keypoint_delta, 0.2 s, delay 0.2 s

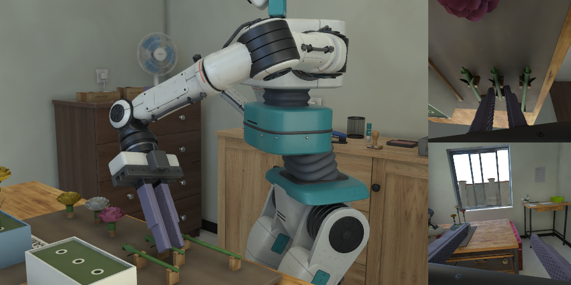R -187 66 1516, -69 7 -72, -69 23 69, 128. L -75 297 716, 34 78 -52, 67 19 72, 20. Camera 1139, 0 17 99, 100 0 0

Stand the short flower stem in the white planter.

R500500500500500500500500500 L500500500487496486513504514
